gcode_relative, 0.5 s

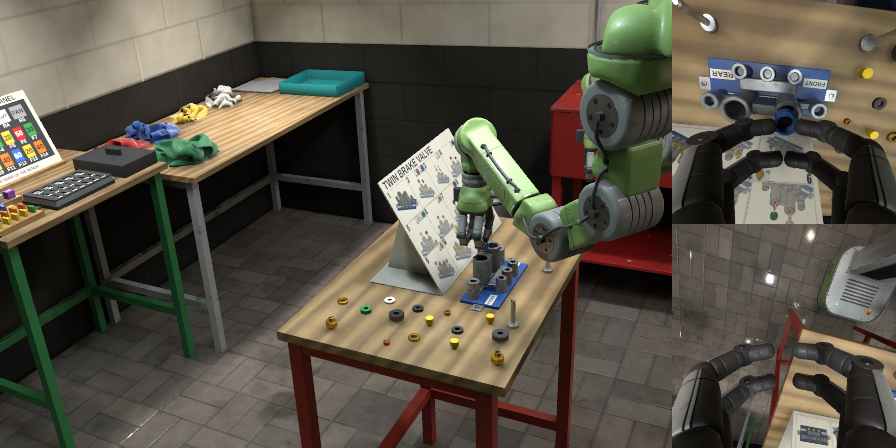R 266 -491 127, 0 0 -100, -29 96 0, 16, tips 19 -16 131, 18 16 131, -18 16 131, -18 -17 131. L 431 -50 114, 0 1 -100, -8 100 1, 17, tips 18 18 131, 18 -15 131, -18 -8 128, -18 8 128. Base. Camera -116 1402 882, 49 -77 -41, -86 -50 -9

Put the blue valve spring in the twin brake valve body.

T2 G91 G1 X3.7 Y-59.1 Z-9.7 A0.0 B0.0 C-3.5 S2.2
T2 M100 (thumb) 0.0 1.3 0.7
T2 M100 (index) 0.0 -1.9 0.2
